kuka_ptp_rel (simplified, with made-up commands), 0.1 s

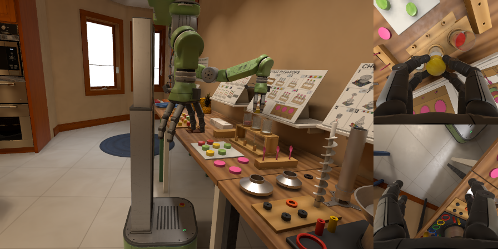R joints 92 -18 79 55 113 156 -23, 68 -604 237, 0 0 -100, 71 70 0, 126, tips 18 -74 147, 18 74 147, -18 74 147, -18 -74 147. L joints -31 21 43 46 122 145 43, 529 -77 227, -1 1 -100, 35 94 0, 23, tips 19 20 146, 18 -19 147, -18 -19 146, -18 20 146. Torso joints 794. Base. Camera 18 -1222 415, 9 97 -24, 100 -8 5

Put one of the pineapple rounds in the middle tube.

L: PTP_REL {A1 0.15, A2 0.17, A3 -0.81, A4 0.42, A5 0.78, A6 -0.79, A7 0.75}
L: GRIP(8.2)
